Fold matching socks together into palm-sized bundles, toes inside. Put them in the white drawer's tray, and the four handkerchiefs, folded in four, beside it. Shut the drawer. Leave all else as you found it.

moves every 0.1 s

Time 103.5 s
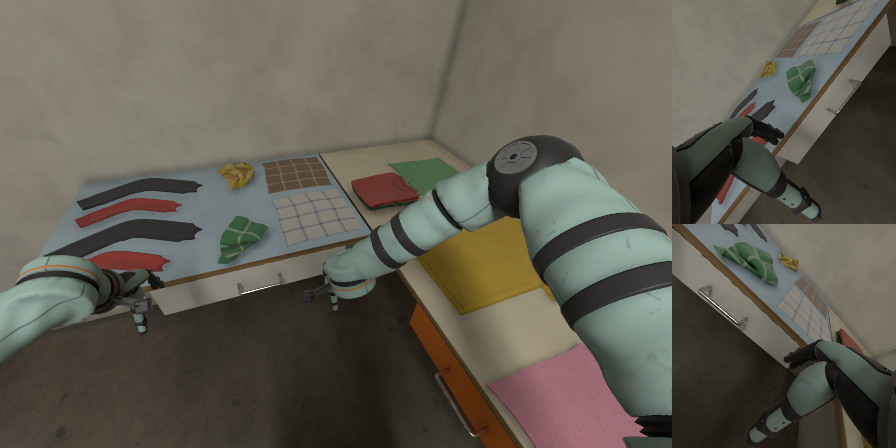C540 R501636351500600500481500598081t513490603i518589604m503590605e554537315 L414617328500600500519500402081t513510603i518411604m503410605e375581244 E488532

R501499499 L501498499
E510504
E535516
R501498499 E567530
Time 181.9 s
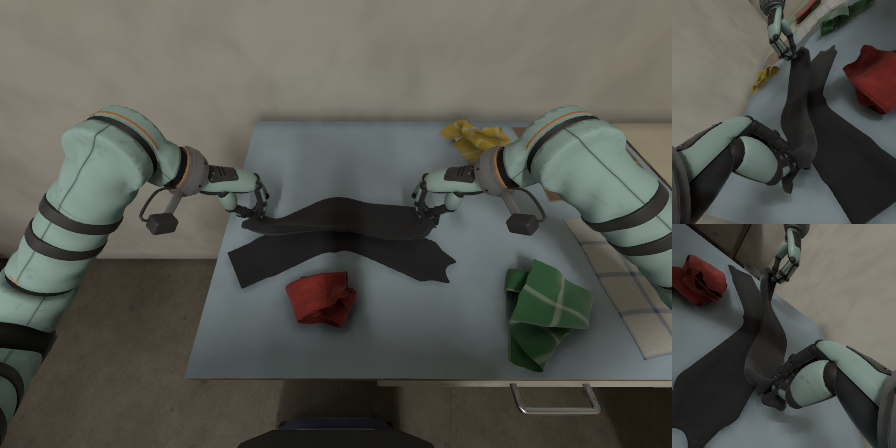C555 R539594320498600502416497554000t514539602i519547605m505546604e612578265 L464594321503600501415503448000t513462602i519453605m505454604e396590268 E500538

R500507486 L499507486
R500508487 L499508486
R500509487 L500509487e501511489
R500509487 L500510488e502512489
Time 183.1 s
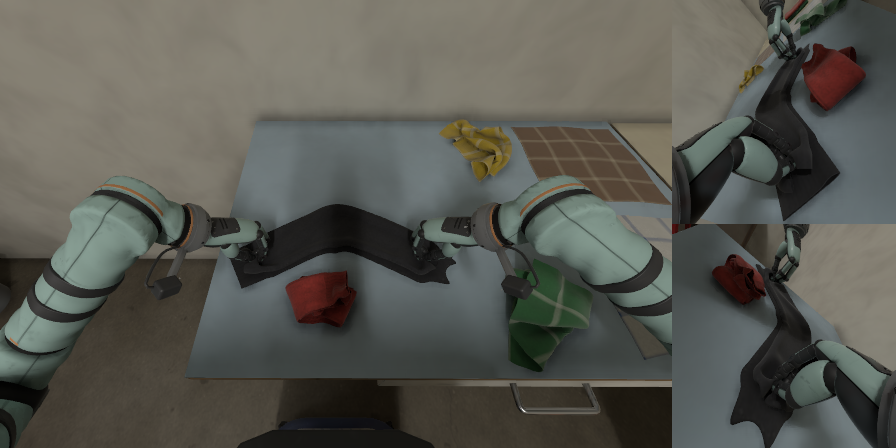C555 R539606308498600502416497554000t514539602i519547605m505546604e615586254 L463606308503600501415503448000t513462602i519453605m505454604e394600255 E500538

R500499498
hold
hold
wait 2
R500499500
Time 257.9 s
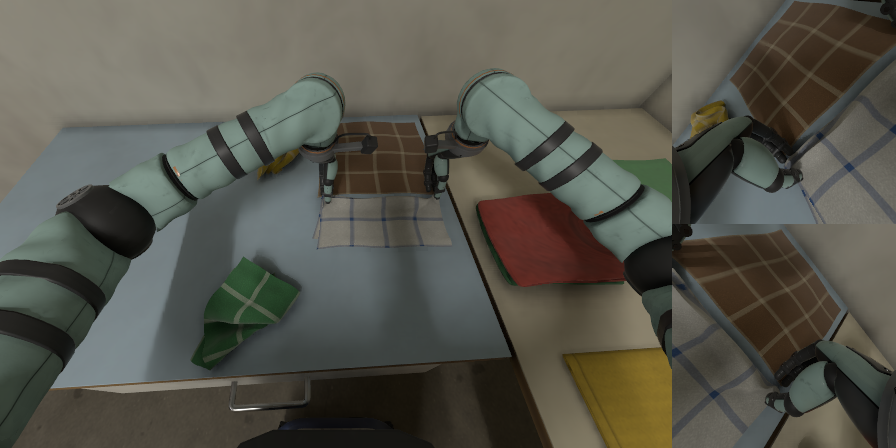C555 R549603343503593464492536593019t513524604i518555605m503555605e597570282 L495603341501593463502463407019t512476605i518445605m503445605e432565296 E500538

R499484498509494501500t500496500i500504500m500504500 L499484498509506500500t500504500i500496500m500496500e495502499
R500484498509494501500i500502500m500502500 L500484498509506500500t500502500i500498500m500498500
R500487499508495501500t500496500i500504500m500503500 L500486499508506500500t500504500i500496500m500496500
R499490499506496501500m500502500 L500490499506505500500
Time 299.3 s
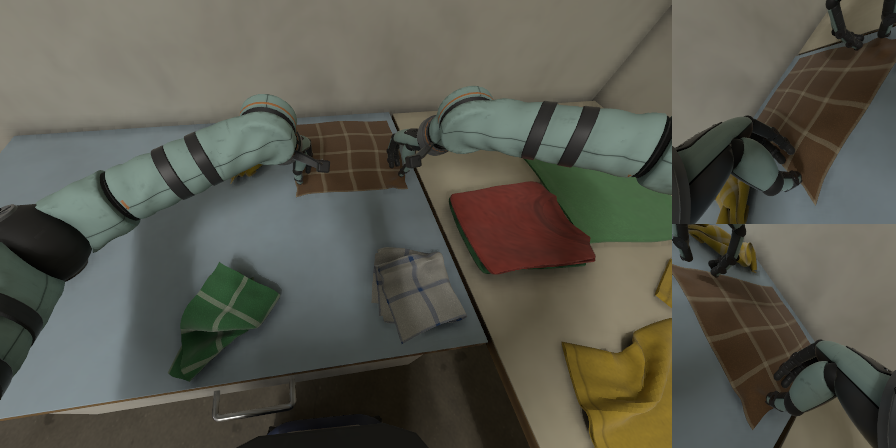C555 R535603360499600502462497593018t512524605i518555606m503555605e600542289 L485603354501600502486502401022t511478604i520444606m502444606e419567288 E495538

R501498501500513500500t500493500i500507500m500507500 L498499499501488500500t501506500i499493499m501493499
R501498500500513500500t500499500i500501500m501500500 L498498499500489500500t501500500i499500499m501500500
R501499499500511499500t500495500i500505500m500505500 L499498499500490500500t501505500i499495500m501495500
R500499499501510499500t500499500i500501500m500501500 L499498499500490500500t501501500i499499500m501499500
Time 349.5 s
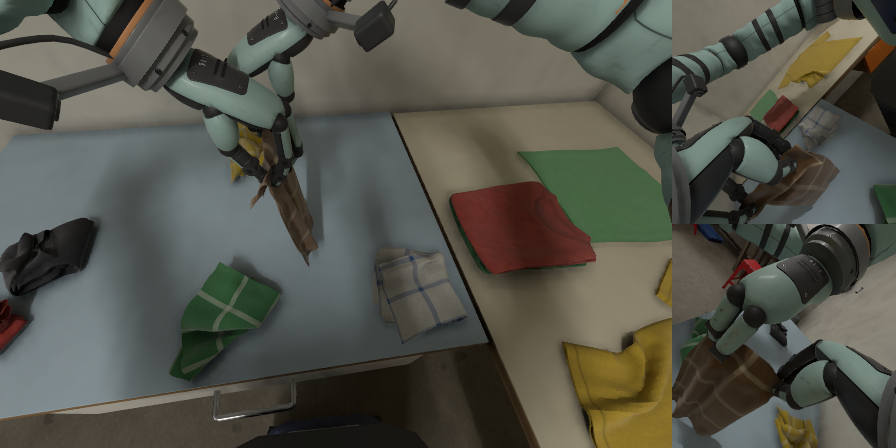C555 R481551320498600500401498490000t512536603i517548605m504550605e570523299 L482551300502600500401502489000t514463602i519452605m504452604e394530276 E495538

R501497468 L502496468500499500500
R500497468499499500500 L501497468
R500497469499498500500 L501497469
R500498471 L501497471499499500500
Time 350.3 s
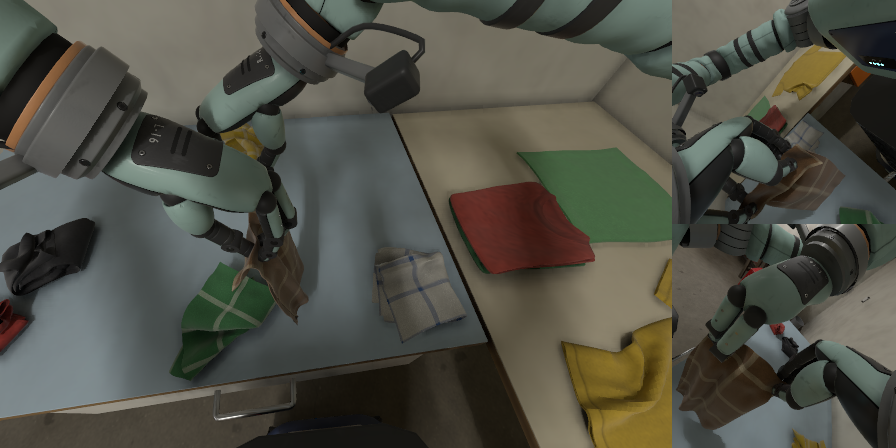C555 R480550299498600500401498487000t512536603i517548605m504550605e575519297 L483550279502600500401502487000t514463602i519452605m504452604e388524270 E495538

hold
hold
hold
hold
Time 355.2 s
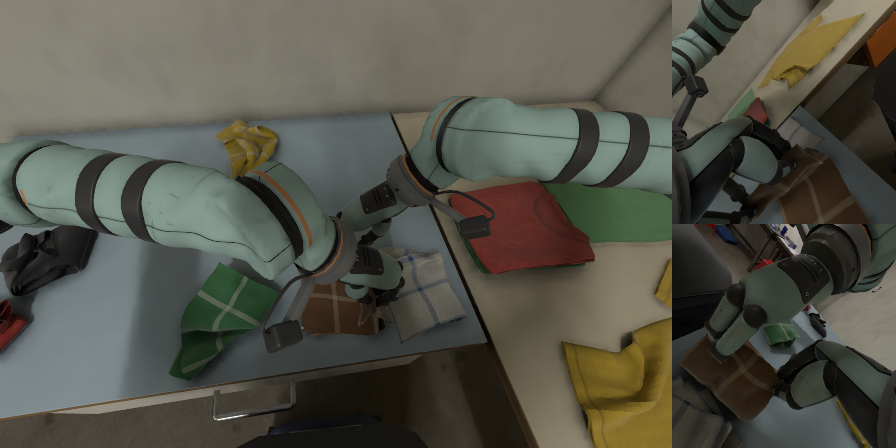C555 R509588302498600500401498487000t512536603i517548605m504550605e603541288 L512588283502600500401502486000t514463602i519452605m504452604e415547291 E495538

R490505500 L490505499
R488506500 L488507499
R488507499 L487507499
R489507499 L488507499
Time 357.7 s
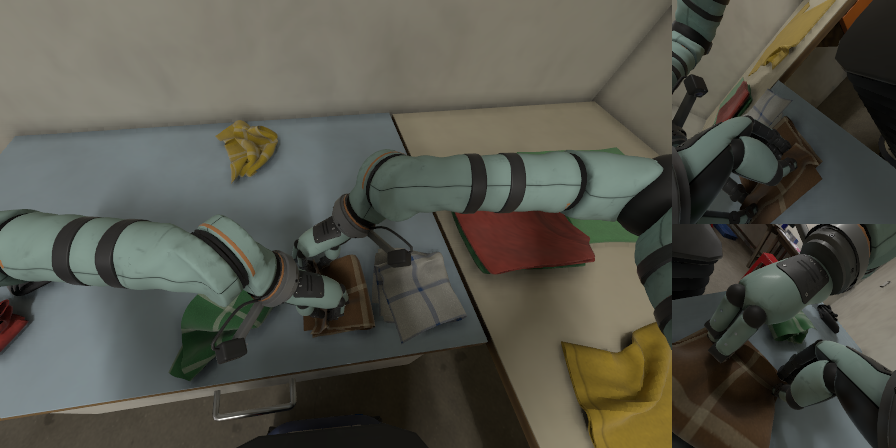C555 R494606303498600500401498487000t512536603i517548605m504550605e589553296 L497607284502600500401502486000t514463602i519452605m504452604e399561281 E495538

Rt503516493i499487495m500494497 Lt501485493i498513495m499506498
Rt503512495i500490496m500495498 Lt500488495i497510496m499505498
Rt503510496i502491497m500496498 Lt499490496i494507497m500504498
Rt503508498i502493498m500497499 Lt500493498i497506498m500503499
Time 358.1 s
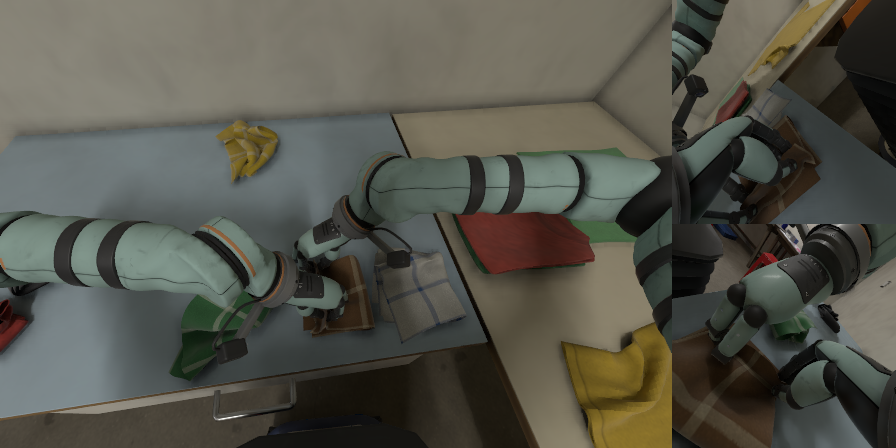C555 R494607303498600500401498487000t511536603i517548605m504550605e589554296 L497607284502600500401502486000t513464602i519453605m503452604e399561281 E495538

Rt502506498i501494498 Lt501494498i498506498
Rm500498499 Lt501495499i499505499m500502500
Rt501505498i499495498m500498499 L500500499t501496499i499504498
R499499499t501501499i499498499 L499500499t501500500i500502499m501500500
R498499499t501494501i500502500m500501500 L498500499t500506501i500498500m500497500
R498499499t501492501i500504500m500502500 L498500499t500509501i500496500
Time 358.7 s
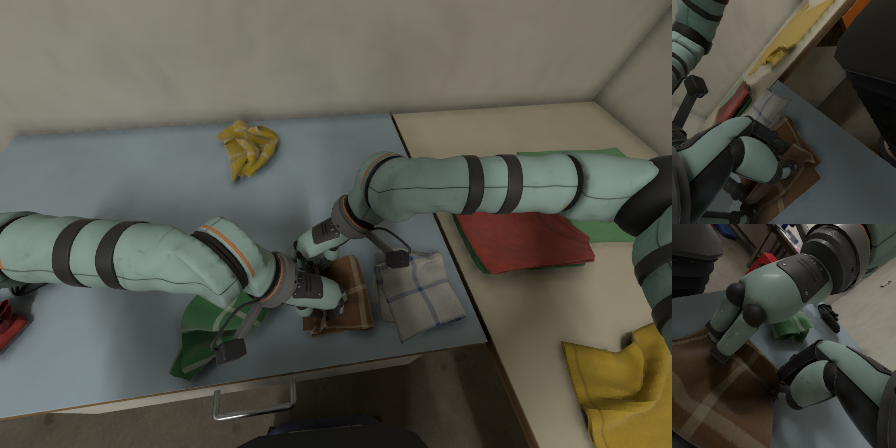C555 R493607303498600500401498487002t512534603i517548605m504549605e588554296 L496607283502600500401502486001t513465603i518452605m504451605e399561281 E495538

R498499499t501490502i500507501m500505501 L497500499t500511501i500495500m500495500
R497499498t500491501i500507501m500504501 L497500499t500511501i500494500
R497499498t500491500i500507500m500504500 L497500499t500511501i500493500m500496500
R498500499t500492500i501506500 Lt500510501i500493500m500497500
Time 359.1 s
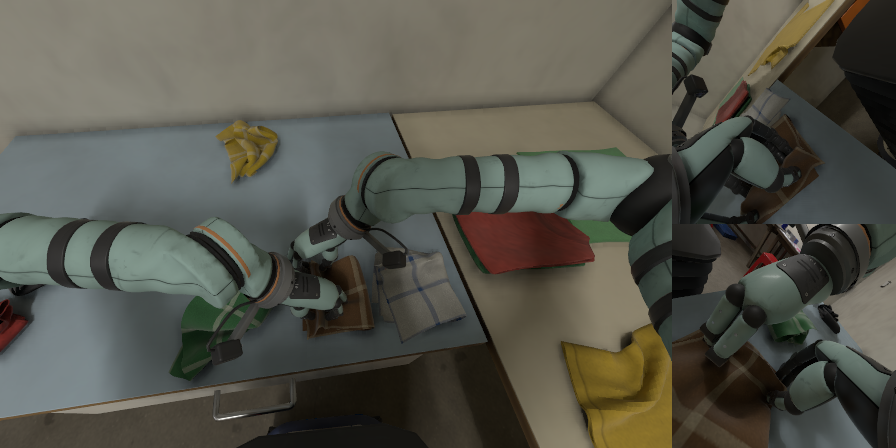C555 R492607303498600500401498487017t512525604i517555605m504554605e587554297 L495607283502600500401502486016t513475604i518447605m503447605e398561280 E495538

R498500499t500492500i500505500m500504500 L498500499t500511501i500492501m500496501
R498499499t500493500i500502500 L498499499m500496501
R498499499t500492500i500502500m500505500 L498499499t500509500i499493500m500494500
Rt501493500i500501500m500503500 L498500499t500506500i499495500m500494500
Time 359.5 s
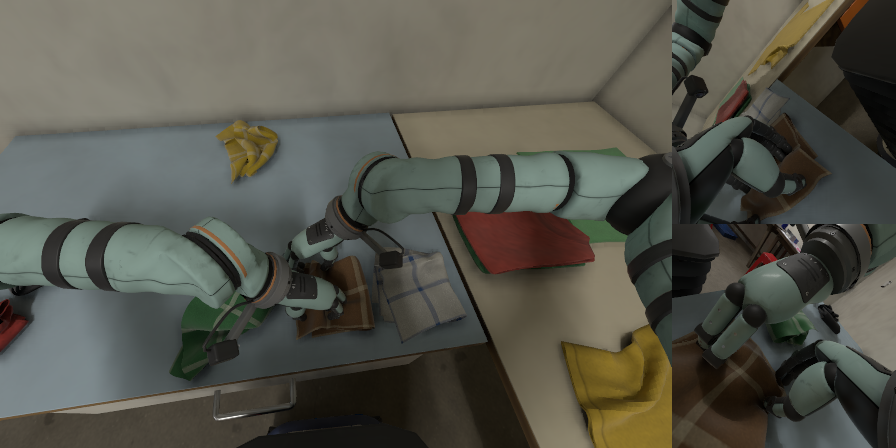C555 R491607303498600500401498487027t513518604i518559605m504558605e586554297 L494607283502600500401502486031t513484605i518440605m503442605e397561280 E495538

R499499499t501493500i500503500m500504500 L498500498t500505500i500494500m500493500
R498499499 L498499498t500499500m500494500
R498499498t500494500i500504500m500504500 L498499499t500499500i500494500m500493500
R498499498 L498500499i500496500
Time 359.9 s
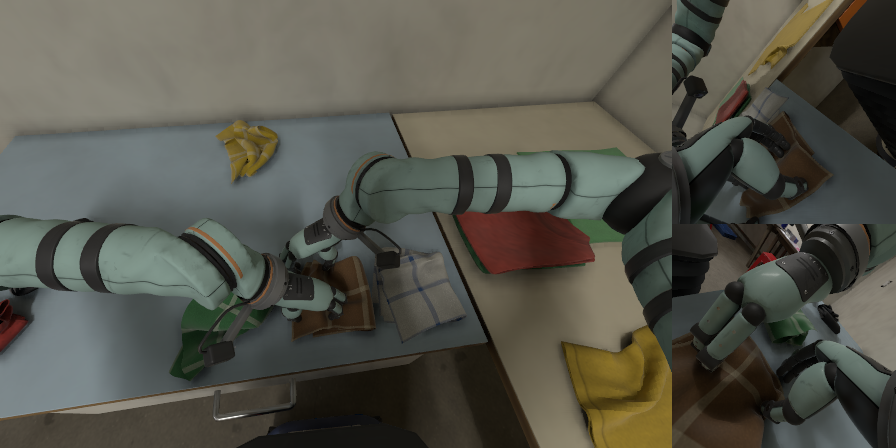C555 R491607303498600500401498487036t513513604i518562605m503562605e586554297 L493607283503600500401503486039t513487604i517434605m503435605e396560279 E495538

Rt500497501 L498500499t500499500
Lt500494500i500504500m500502500
R500499499t500500501 Lt501489498i500509499m500506499
Rt500501500 Lt501483497i500513499m500508499
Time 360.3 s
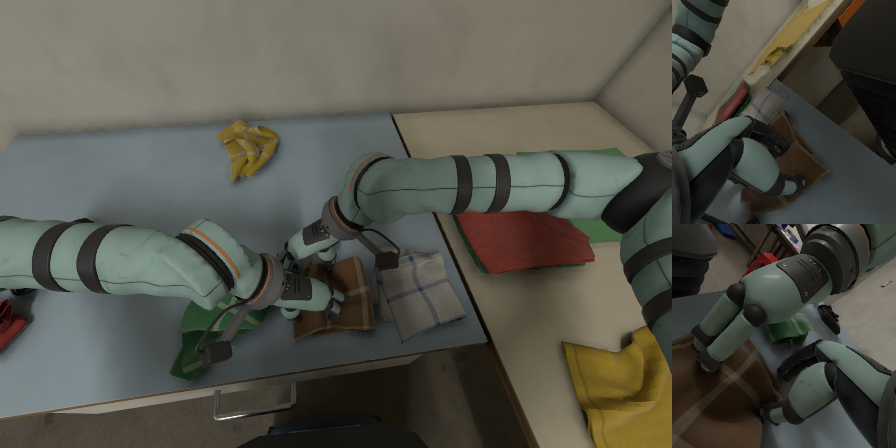C555 R490607303498600500401498487040t513511605i518564605m503564605e585554298 L493607283503600500401503486034t513482604i517435605m503435605e396560278 E495538

Rt500502500 Lt501487497
R500498499t500502500 L500498499t500495499i500506500m500504500
R500492499t500503500 L500492499t500501501
R500486499i500499500m500499500 L500485499t500503501i500501500
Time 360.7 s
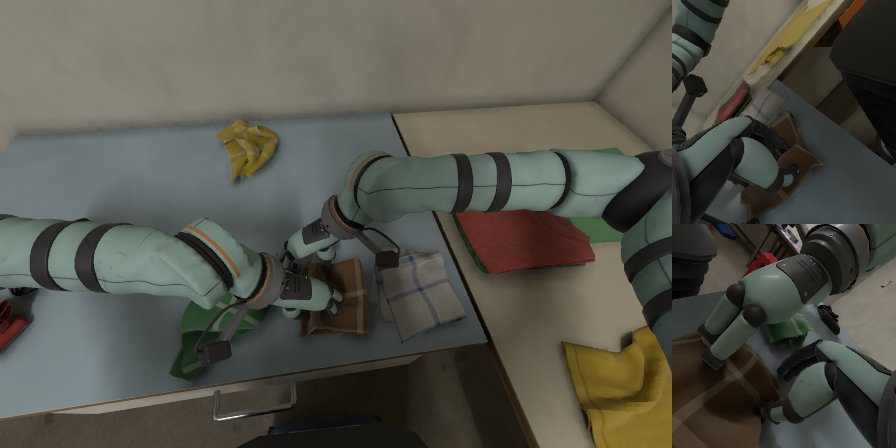C555 R490606302498600500401498487039t513513605i518564605m503564605e585553297 L493606283502600500401502486016t513471602i517444604m503441604e396559278 E495538

R501482499t500506500i500496500m500498500 L500481499t500506501i500498500m500500501
R502480500500501500500t500501500i500501500m500501500 L498481498500499500500t499508502i500495501m500498501
R505481502500503500500 L494481498500497500500t499512502i500492501m500494501
R509482503500505500500 L490482499500495500500t499508501i500495500m500497500
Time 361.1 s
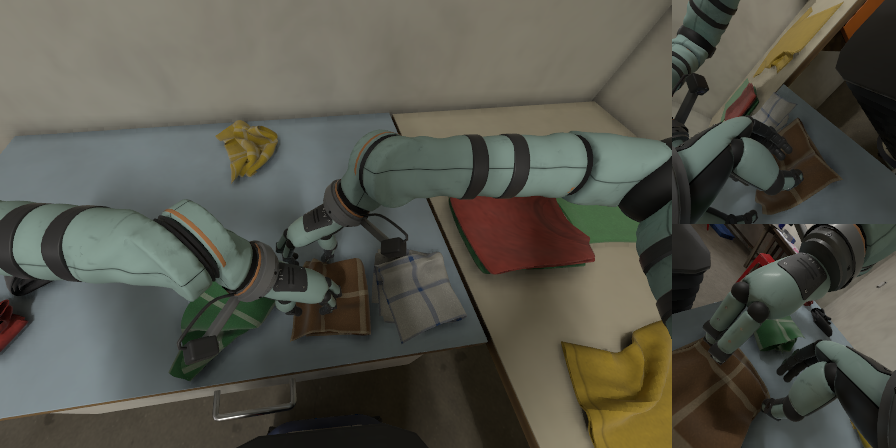C555 R491598303498600500401498489036t513515605i518563605m503564605e587548297 L491598283502600500401502484026t513479604i517440605m503440605e394553278 E495538

R512482505500506500500 L486482499500494500500t500507500i500495500m500496500
R514483506500506500500t500499500i500501500m500501500 L484483498500494501500t500502500i500499500m500499500
R514485506500506500500t500499500 L484485498500494501500t500503500i500497500m500497500
R513487506500505500500t500498500i500501500m500501500 L486488499500494500500
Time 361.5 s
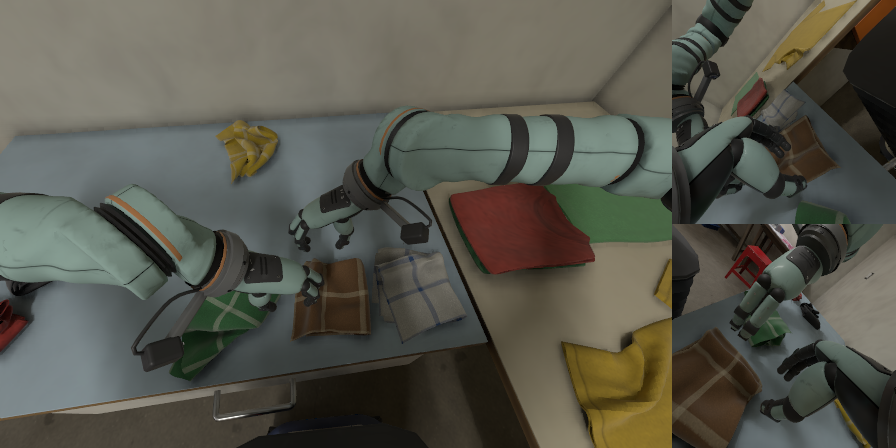C555 R497591306498600500400498498038t513514605i518565605m503565605e593543295 L485591283502600501403502475036t512485604i517436605m503436605e388546274 E495538

R510491505500505499500 L489491499499495500500t500502500
R507494503500504499500t500499500 L492494499500497500500
R503496501500502500500 L496496499500498500500
R501498499 L500498499
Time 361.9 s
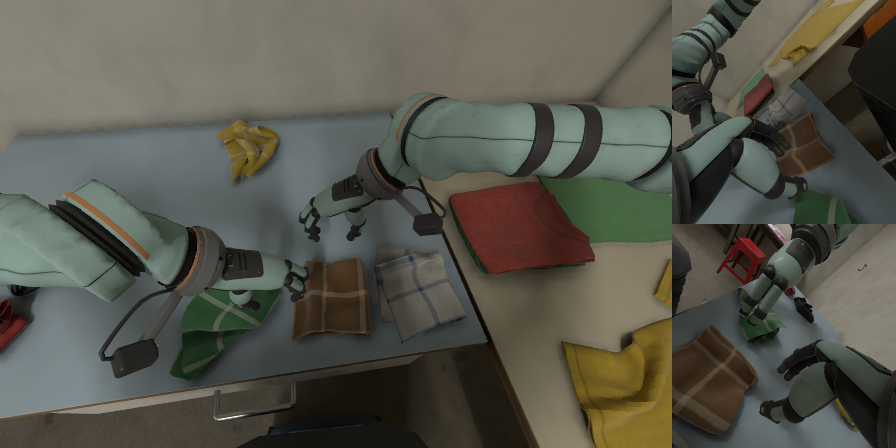C555 R500589308498600500400498504040t513513605i518565605m503565605e596541293 L481589283502600501405502470039t512487604i517435605m503434605e384543270 E495538

L501499499
hold
hold
Rt500501500
R498498499500501498500i500499500m500499500 L497497500499498500500
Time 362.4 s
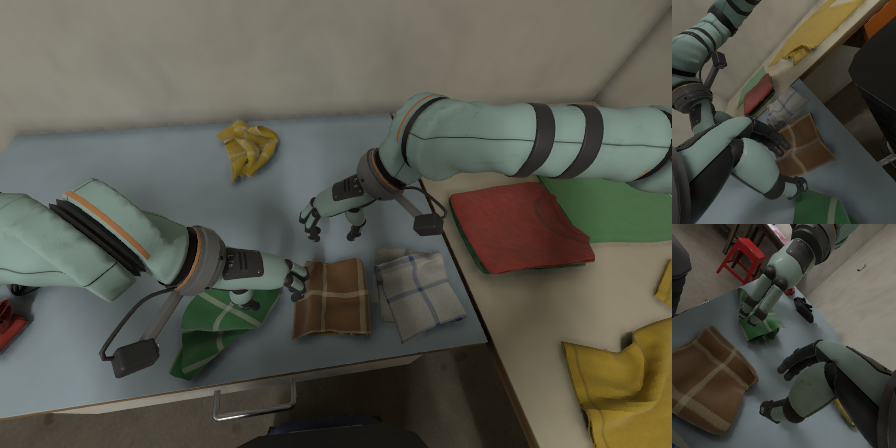C555 R500589308498600500400498504040t513513605i518565605m503565605e596541293 L481589283502600501405502469039t512487604i517435605m503434605e385543270 E495538

R495496499499503497500t500502500i500498500m500498500 L492496500498496500500i500501500m500501500
R490494499499503496500t500504500i500497500m500499500 L485493501498494499500
R487493498500504495500t500502500i500498500m500498500 L479491502497493498500t500499500i500500501m501500500
R484492498500504494500t500504500i500498500 L473489504497493498500i500501500m500501500
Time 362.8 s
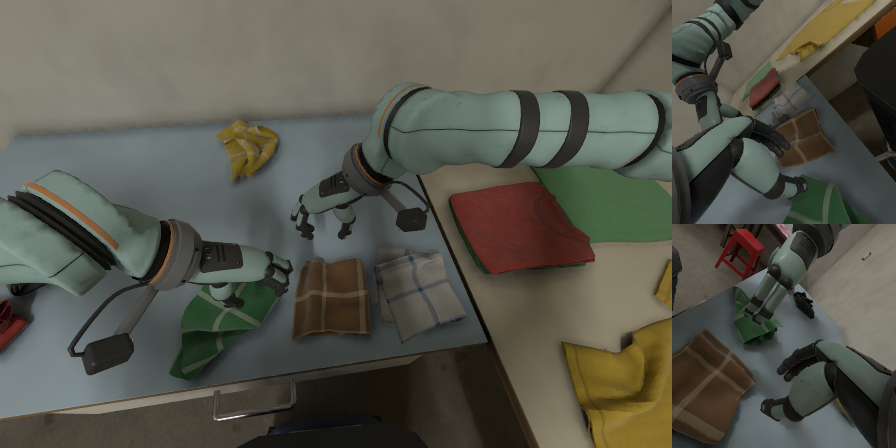C555 R497587307504600499400504509035t513516605i518563605m503564605e590537295 L475586283504600497408502461039t512487604i517435605m503435605e379540263 E495538

R482491499499504494500t500507499i500495500m500497500 L469488505497492499500i501500500m501500500
R480490499499505494500t500501500i500499500m500499500 L467487505496491499500i500501500m500501500
R479491498500505494500t500505499i500496500m500498500 L465486506496491499500
R478491498500505494500t500498500i500501500 L464485507496491499500t501495500i500503500m500501500
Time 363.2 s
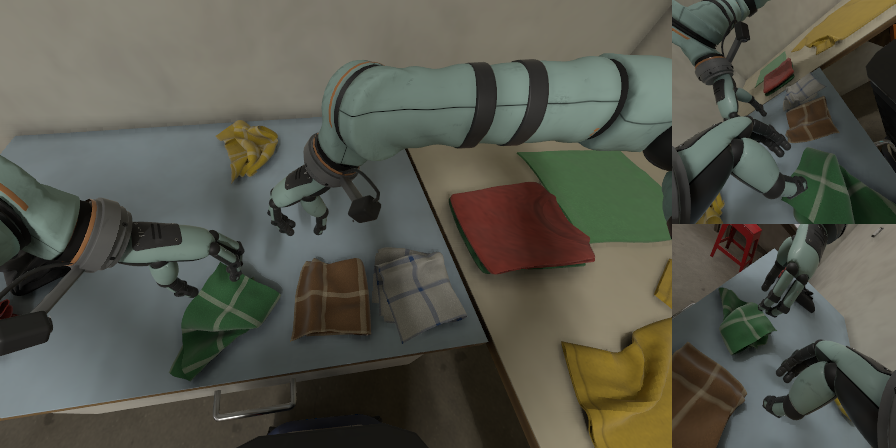C555 R488584307514599497402514515029t513520604i518560605m503562605e578531299 L460581286507599492414502450038t512486605i518436605m504436605e371533246 E495538

R480493498499505494500 L467487506496492499500t500499500i500501500
R488495499500503496500e483502504 L481491503498495499500
Re495521505
Re500530505 Lt500501500
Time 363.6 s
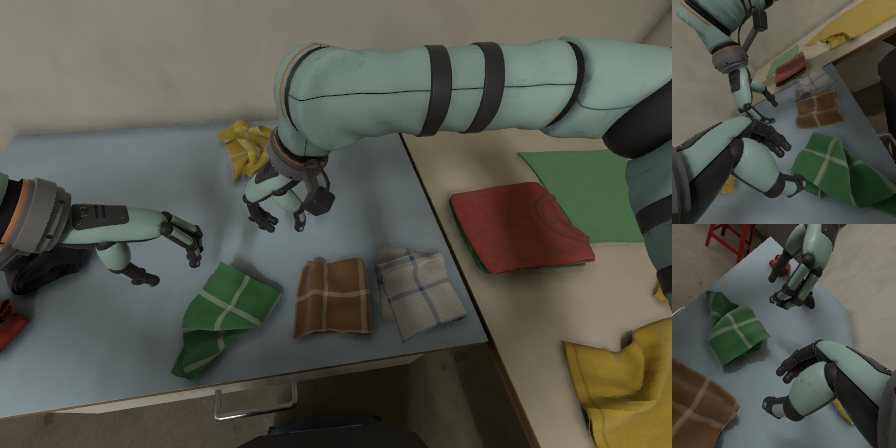C555 R483582307520598495404521520030t513518604i518561605m503561605e570532302 L451578288509599490418502443035t513484605i518437605m504436605e369529237 E495538

R498499499500501499500t500502500i500498500e494523504 L496497502499498500500
R488497498500503496500t500506499i500496499m500498499e481506503 L482492504498494499500
R481496497499504494500t500501500i500499500m500499500 L473489505497492498500
R479498496498505493500t500499500 L473489506496491497500
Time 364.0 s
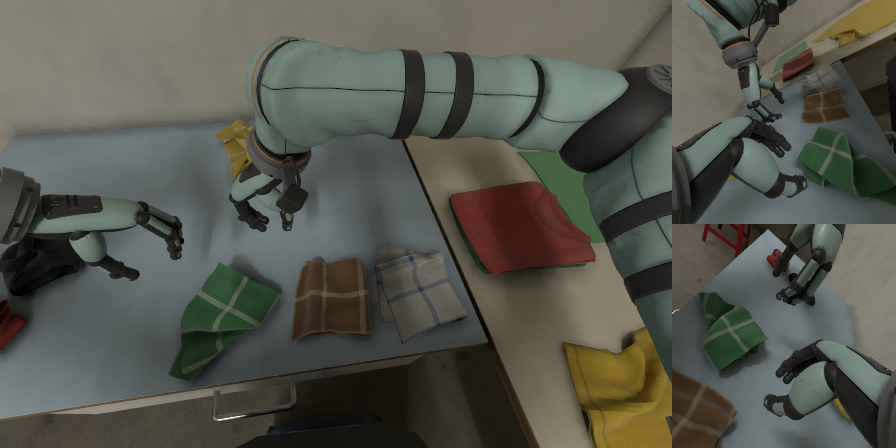C555 R478581307525597493406526523025t513522604i518558605m503560605e562535303 L444575290512598487422501437036t513485605i518437605m504436605e368526230 E495538

R480501496498505493500 L475491509496490496500
R480502496498506492500 L476491512496489495500
R478502494497506492500 L476490512496489495500
R477504492497506492500 L476491512496488495500
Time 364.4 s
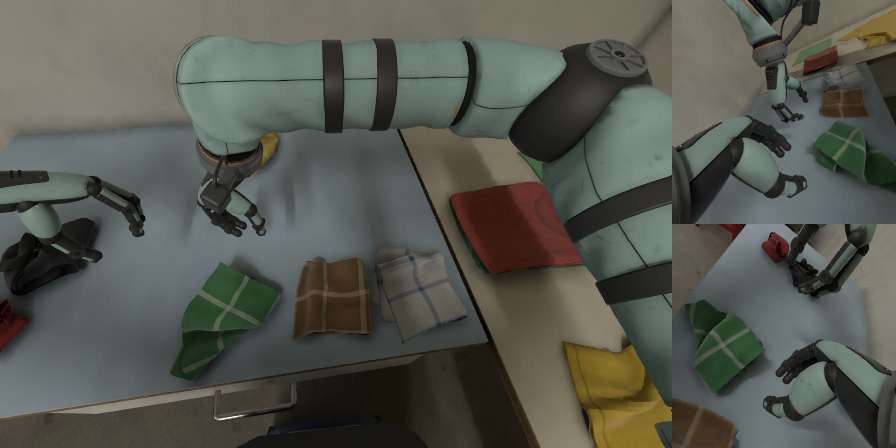C555 R469582305536592486413539530028t513519604i518560605m503560605e547531302 L433571295522596483434502425036t513485605i518437605m504436605e369523224 E495538

R477505491497506492500 L476491513496488495500
R477505491497506492500 L477491514496488495500
R479506492497506492500 L478492513497489495500
R482507492498506492500 L480492513497489495500
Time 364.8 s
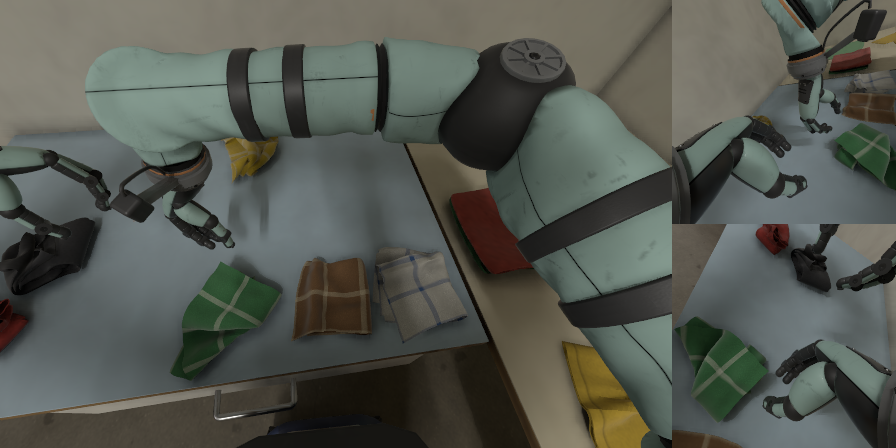C555 R459585302547585477422552535028t513519604i518560605m503560605e530530297 L423568301533593482448502414036t513485605i518437605m504436605e369522222 E495538

R485507493498505493500 L482492513496489495500
R488507494498504494500 L484493511497490495500
R492507496498504496500 L486494509497490496500
R497507497499502497500 L488493508498492496500
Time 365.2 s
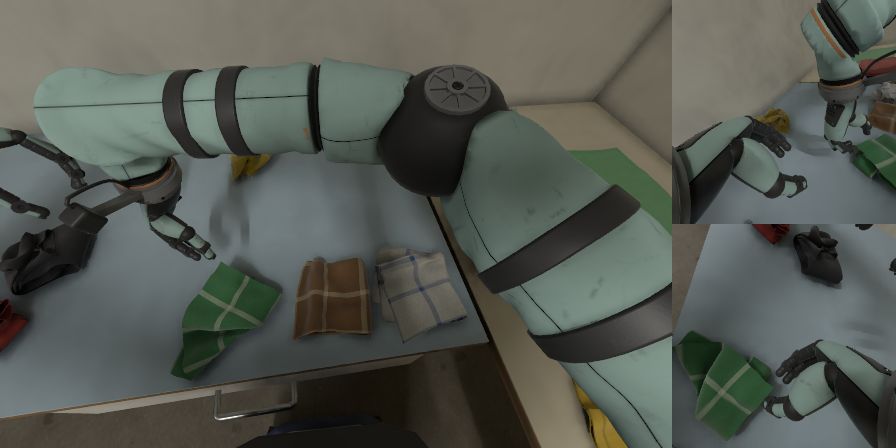C555 R453589299553579470430561538028t513519604i518560605m503560605e520532292 L416566307543589483463500407036t513485605i518437605m504436605e369523222 E495538

R500507498500501499500 L491494507499494497500
R501507499 L493495505499495498500
R502505499 L495496503499496498500
hold
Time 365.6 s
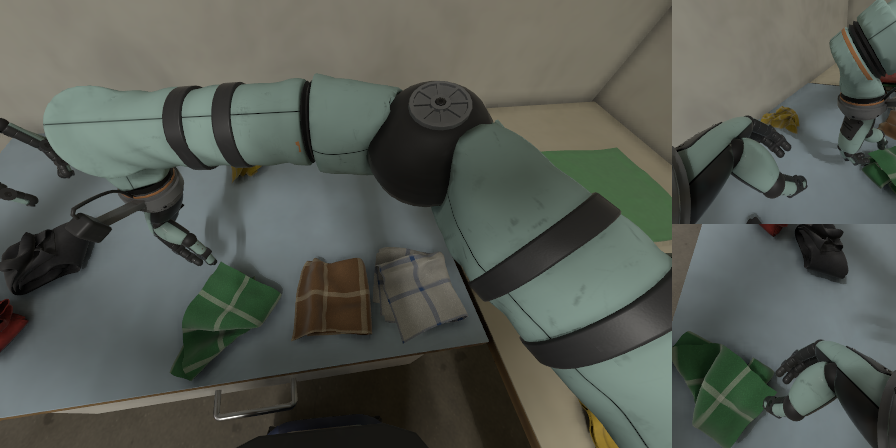C555 R453592299554579470431562538028t513519604i518560605m503560605e518535292 L412564310548586485470500405036t513485605i518437605m504436605e369523222 E495538

R501499499
hold
hold
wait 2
R503498499 L502498500
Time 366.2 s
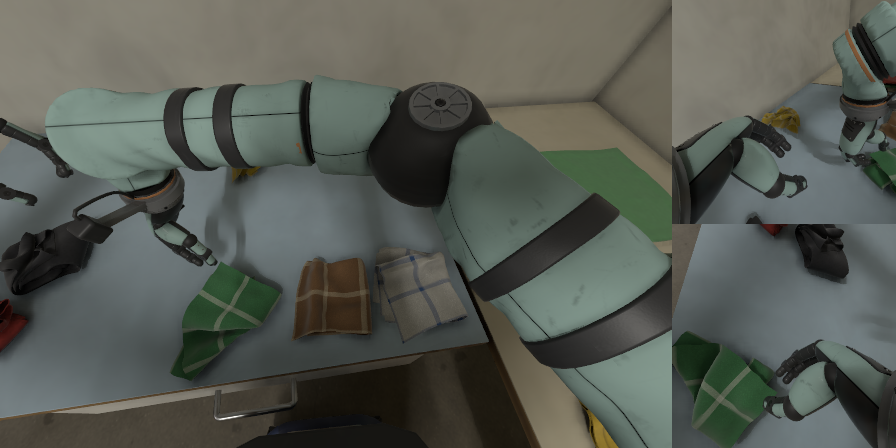C555 R453593299553579470431561538028t513519604i518560605m503560605e518535292 L412564310548586485470500404036t513485605i518437605m504436605e369523222 E495538

hold
L502498499
hold
hold
R503500498
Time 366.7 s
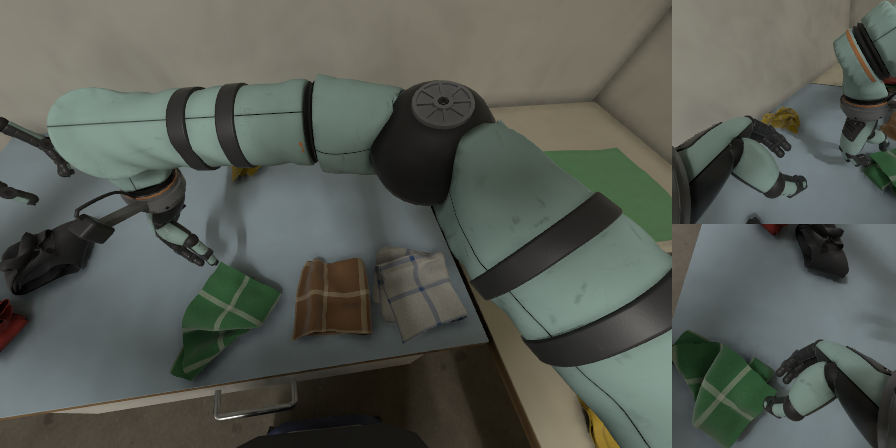C555 R453593299553579470431561538028t513519604i518560605m503560605e519535292 L412564310548586485470500404036t513485605i518437605m504436605e369523223 E495538

R504502498
R505504497
R506506496
R507507496e504510504
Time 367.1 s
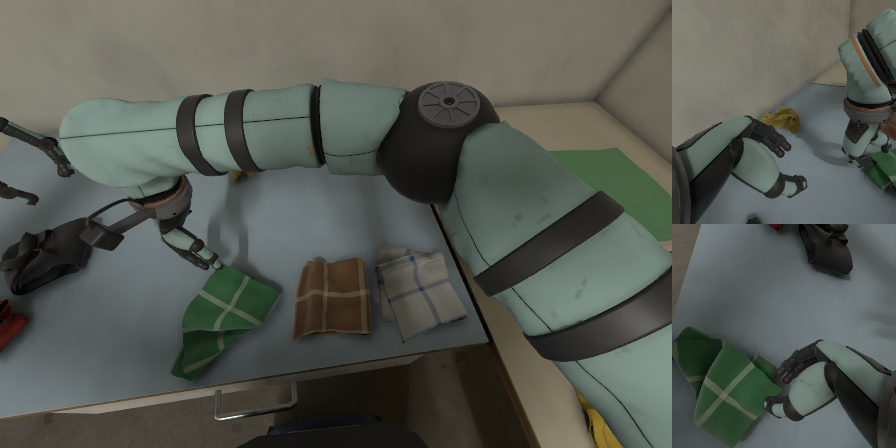C555 R455595298553579470431561538028t513519604i518560605m503560605e521535294 L412564310548586485470500404036t513485605i518437605m504436605e369523223 E495538

R508507495t500499500
R507505496t500503500i500497500m500499500
R505503497t500501500i500498500m500498500
R504501497t500504500i500496500m500496500
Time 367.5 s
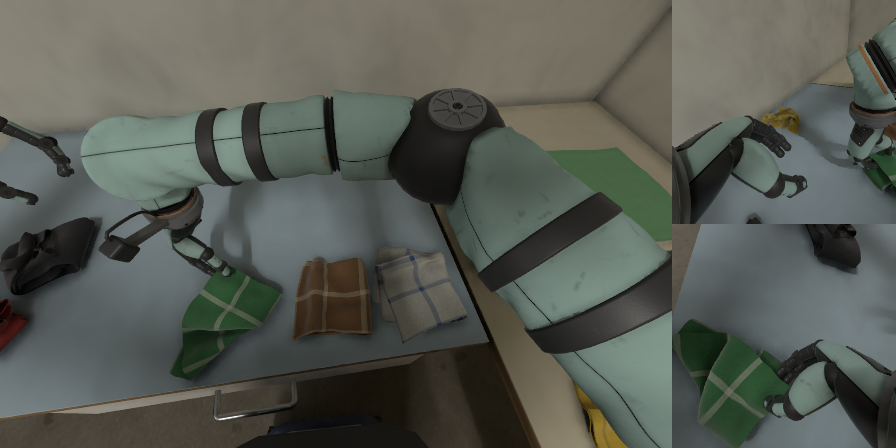C555 R457598297553579470431561538026t513520604i518558605m503559605e523537295 L412564310548586485470500404036t513485605i518437605m504436605e369523222 E495538

Rt500508499i500494499
R502499499t500500501i500498500m500499500
Rt500504499i500497499m500498499
Rt501511497i499492498m500495499
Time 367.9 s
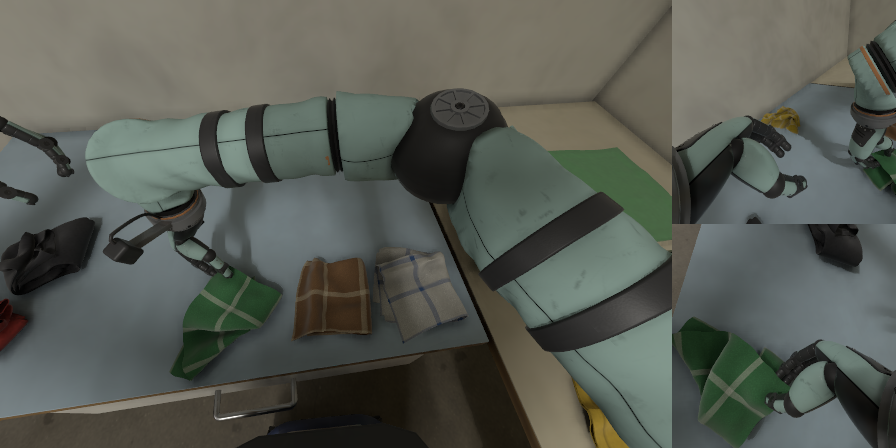C555 R458598297553579470431561538018t513525604i518554605m504556605e524538295 L412564310548586485470500404036t513485605i518437605m504436605e369523223 E495538

Rt500499500i500501500m500499500
Ri500502501
Rt500497501i500502501m500501500
Rt500508498i500495499m500498499
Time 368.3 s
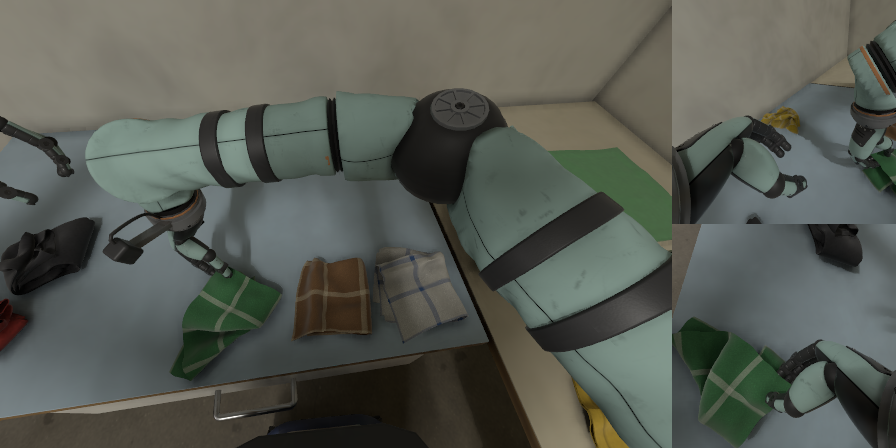C555 R458598297553579470431561538016t513525604i518553605m503555605e524538295 L412564310548586485470500404036t513485605i518437605m504436605e369523223 E495538

Rt501515496i500490497m500495499
Rt500497501i500501501m500501501
Rt500495502i500503501m500502501
Rt500502500i500499500m500499500
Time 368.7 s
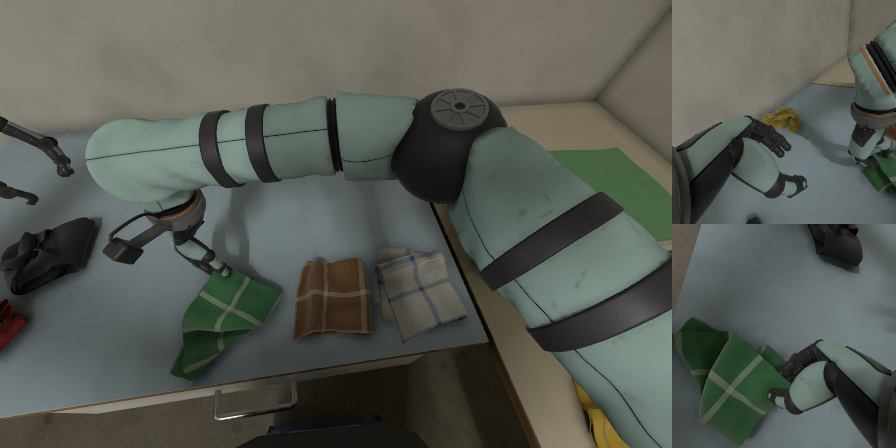C555 R458598297553579470431561538012t513528604i518551605m503554605e524538295 L412564310548586485470500404036t513485605i518437605m504436605e369523223 E495538

Rt501514495i500490496m500495498
Rt499498501i500501501m500500501
Rt499494502m500500501
Rt500501500i499500500m500500501
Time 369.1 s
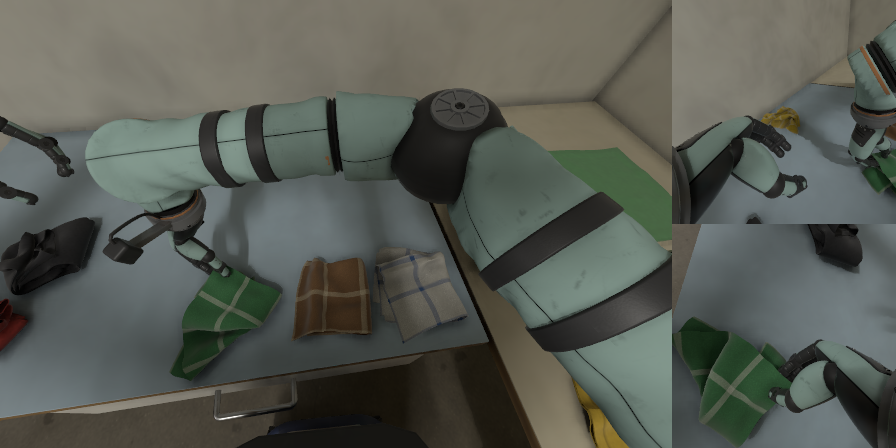C555 R458598297553579470431561538009t513530604i518550605m503552605e524538295 L412564310548586485470500404036t513485605i518437605m504436605e369523223 E495538

Rt501512496i499492497m500496498
Rt500499501i501500500m500499500
Rt500496501i501503501
Rt501504499i500497499m500498500
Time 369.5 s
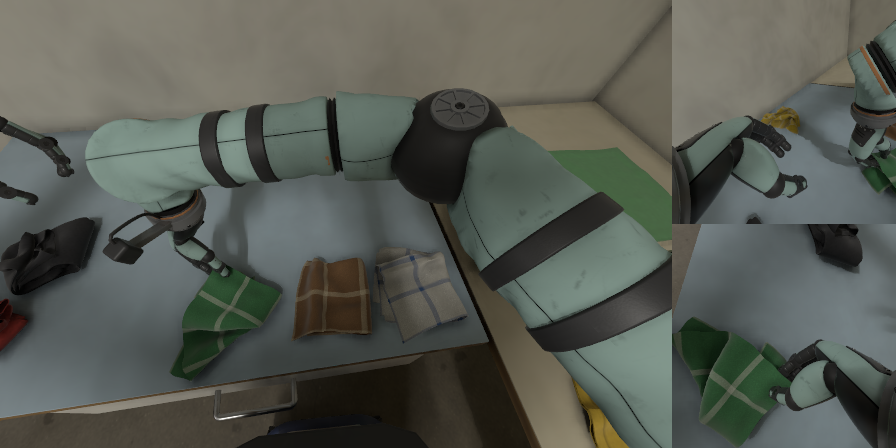C555 R458598297553579470431561538006t513532604i518549605m503550605e524538295 L412564310548586485470500404036t513485605i518437605m504436605e369523223 E495538

Rt502516494i499490496m500494498
Rt502519492i499488495m500493497
Rt499494502i500504502m500500501
Rt500501500i500499500m500501501
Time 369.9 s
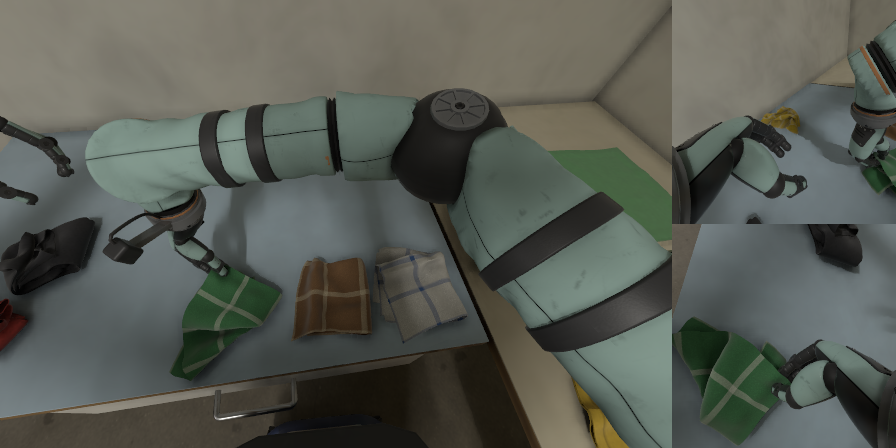C555 R458598297553579470431561538000t513536603i517548605m503546604e524538295 L412564310548586485470500404036t513485605i518437605m504436605e369523223 E495538

Rt501508497i500494498m500499500
Rt502512495i500491496m500497498
Rt503520490i499486494m500494497
Rt504525485i499482491m501492496
hold
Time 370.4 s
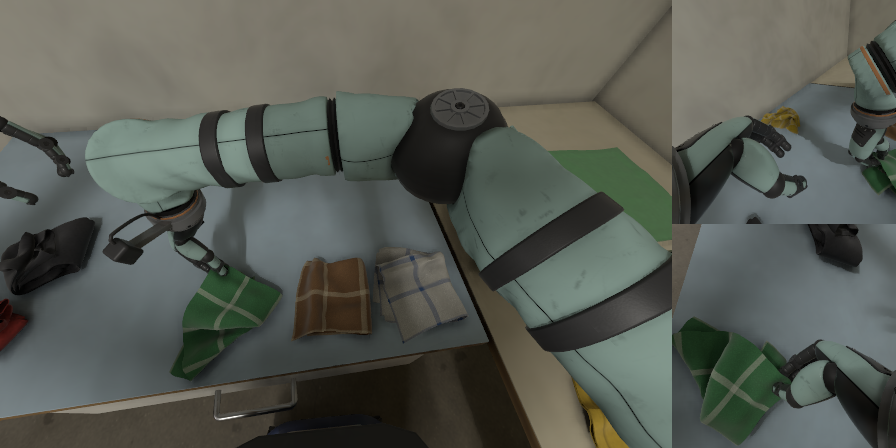C555 R458598297553579470431561538000t512538602i517545604m503545603e524538295 L412564310548586485470500404036t513485605i518437605m504436605e369523223 E495538

hold
hold
Rt505524486i500482491
hold
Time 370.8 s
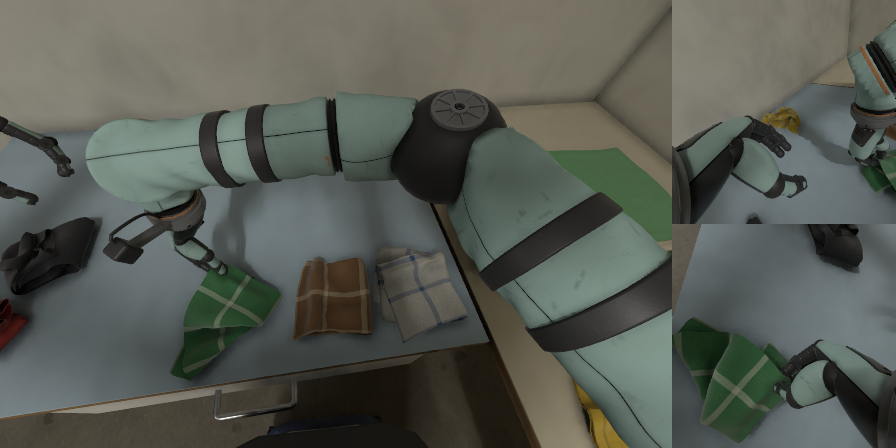C555 R458598297553579470431561538000t512540601i517545604m504545604e524538295 L412564310548586485470500404036t513485605i518437605m504436605e369523223 E495538

R502497498
R501493498501501501500
R500488499502502503500
R500482499503502505500
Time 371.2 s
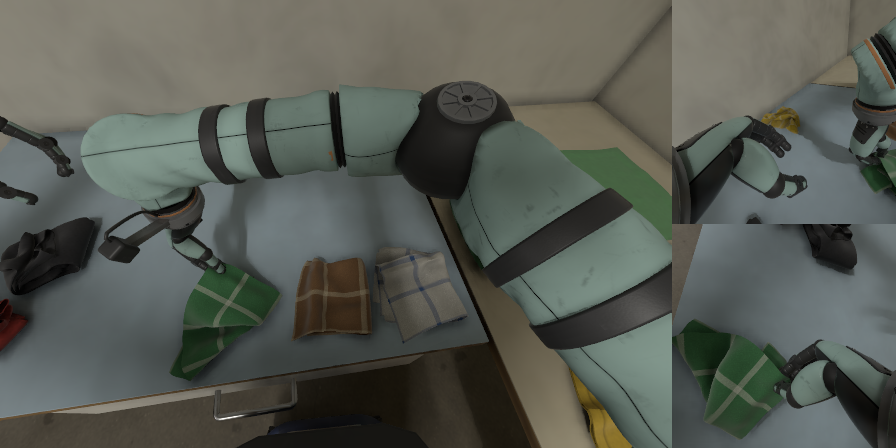C555 R457596297551580470430559540000t512540601i517545604m504545604e525536296 L412564310548586485470500404036t513485605i518437605m504436605e369523223 E495538

R501478499503502505500
R502475500503502505500
R501473499503503506500
R501473499504505506500
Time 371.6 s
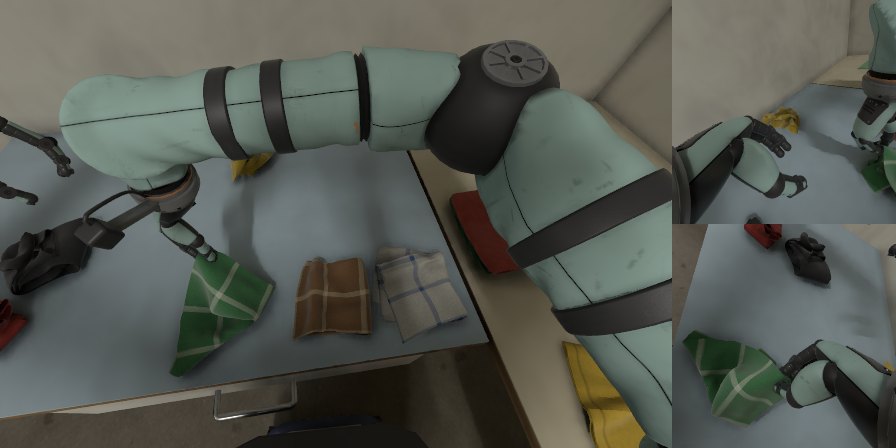C555 R457586297543586473427551546000t512540601i517545604m504545604e530529297 L412564310548586485470500404036t513485605i518437605m504436605e369523223 E495538

R502472501505507505500
R503469502505508506500
R503468502505509506500
R503467503506509506500
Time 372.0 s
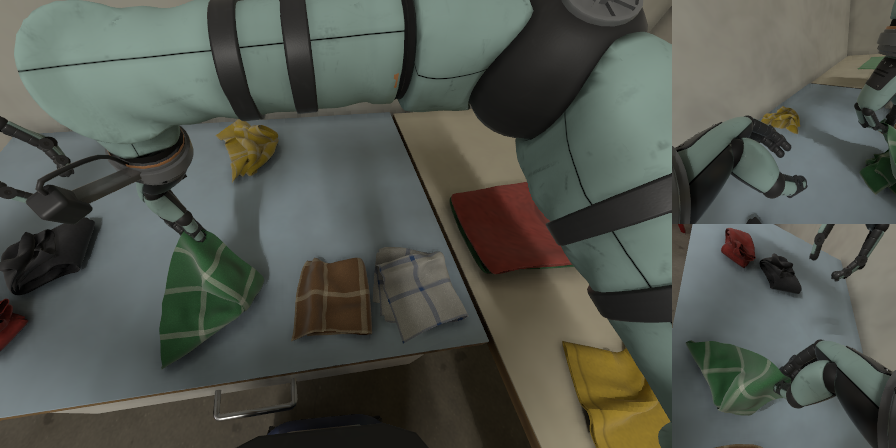C555 R457573298532591475429541558000t512540601i517545604m504545604e535520296 L412564310548586485470500404036t513485605i518437605m504436605e369523223 E495538

R503465504506509506500
R504464505506510506500
R504465505506510506500
R504465506506509506500
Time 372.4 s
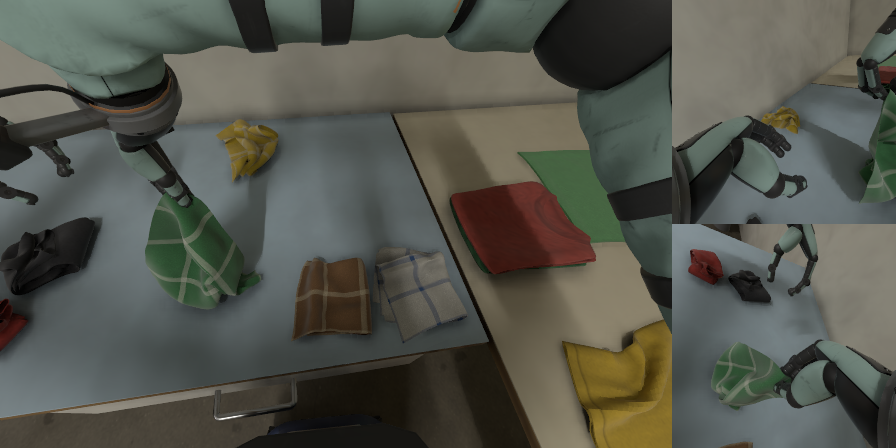C555 R458559300520596480436528571000t512540601i517545604m504545604e540510293 L412564310548586485470500404036t513485605i518437605m504436605e369523223 E495538

R504466506506509506500
R504468506506510506500
R505469507505510504500
R506469509505510503500
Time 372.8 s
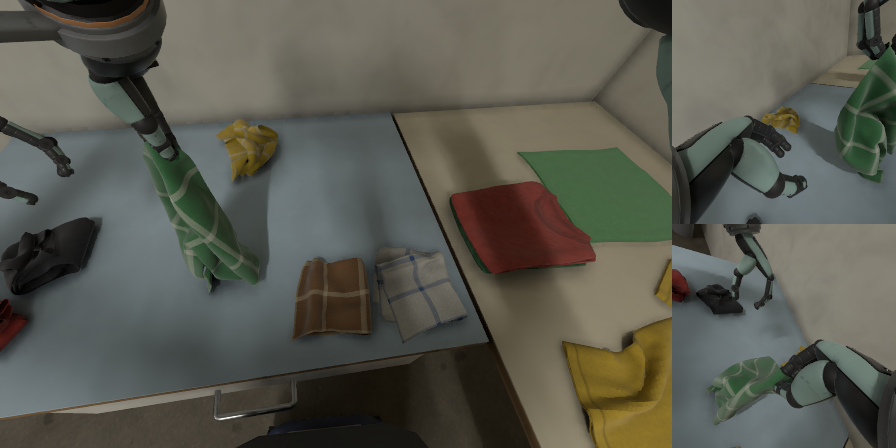C555 R459545304510599486445517582000t512540601i517545604m504545604e543501289 L412564310548586485470500404036t513485605i518437605m504436605e369523223 E495538

R507468510504510502500m500491496
R508468512504510502500
R509469513505510502500
R510470514505510502500
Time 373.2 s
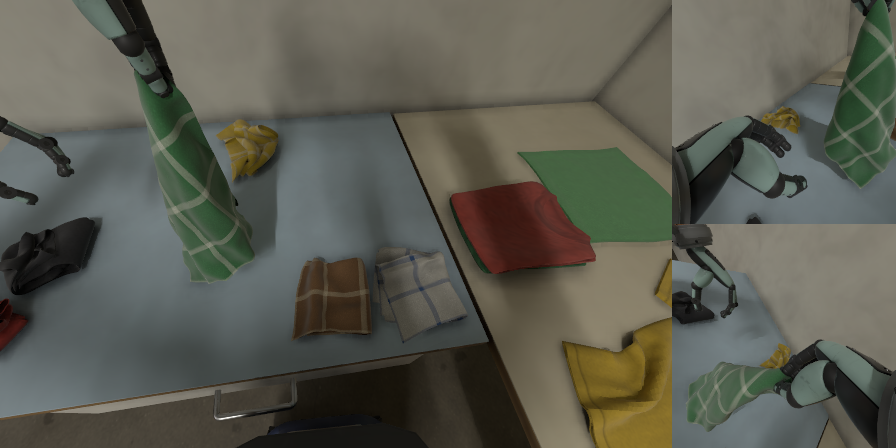C555 R462531310505600492458509590000t512540601i517544604m505545604e544494285 L412564310548586485470500404036t513485605i518437605m504436605e369523223 E495538

R510471514504510502500
R509474512504510502500
R509477511504510501500
R509481510504509501500
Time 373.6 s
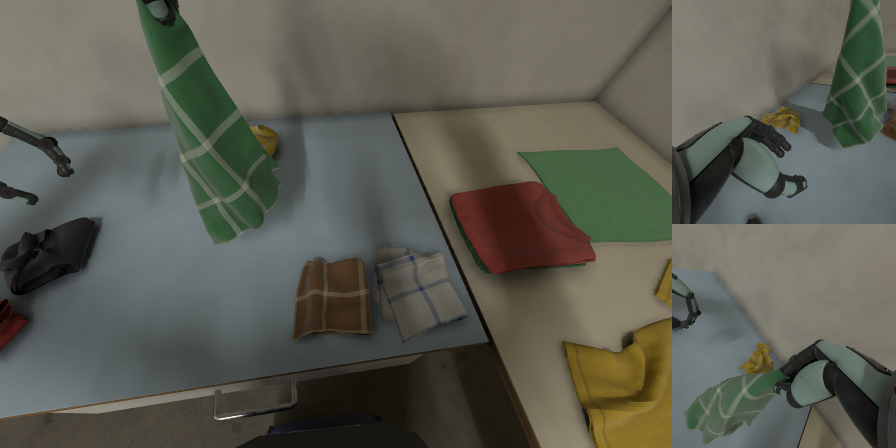C555 R466520316501600497472503596000t512540601i517544604m505545604e544490281 L412564310548586485470500404036t513485605i518437605m504436605e369523223 E495538

R508484508503508501500
R507487507502507501500
R506489506501506500500
R506491504501505500500
